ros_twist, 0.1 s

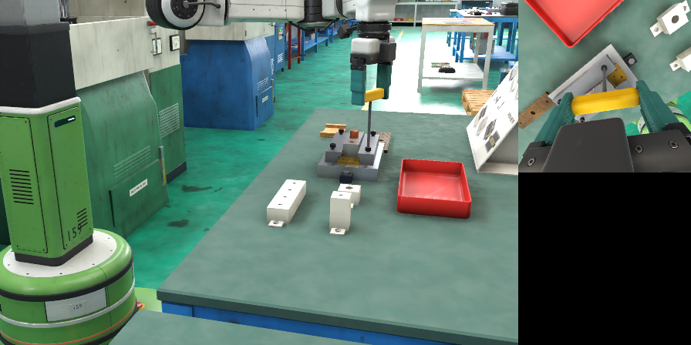R 791 -31 179, 0 0 -100, -45 -89 0, 83. Base. Camera 911 -1238 398, -28 91 -31, 96 29 -1

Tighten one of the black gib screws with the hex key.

twist: {linear: {x: 0.000, y: 0.000, z: 0.000}, angular: {x: 0.01, y: 0.01, z: -2.06}}
gripper: {position: 0.073}
cmd_vel: {linear: {x: 0.000, y: 0.000}, angular: {z: 0.00}}
